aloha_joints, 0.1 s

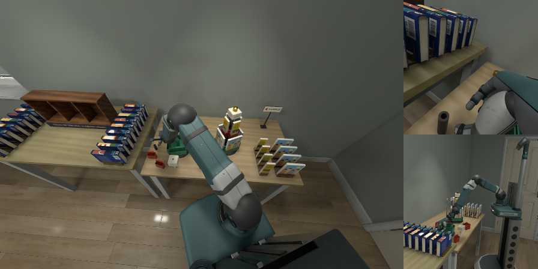R joints -20 57 95 -17 40, 665 254 85, 9 44 -89, 98 -19 0, 16, tips 15 24 124, 16 67 125, 6 43 74. Torso joints 646. Base. Head -19 50. Camera 13 148 873, 60 -21 -77, -32 -95 0
[-0.347, 0.999, 1.660, -0.294, 0.698, 0.17, 0.015, 0.024, 0.124, 0.016, 0.067, 0.125, 0.006, 0.043, 0.074, 0.646, 0.000, 0.000, 0.000, -0.327, 0.878]

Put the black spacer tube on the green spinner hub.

[-0.373, 1.033, 1.610, -0.281, 0.703, 0.19, 0.015, 0.024, 0.125, 0.015, 0.071, 0.125, 0.006, 0.043, 0.074, 0.646, 0.000, 0.000, 0.000, -0.328, 0.878]
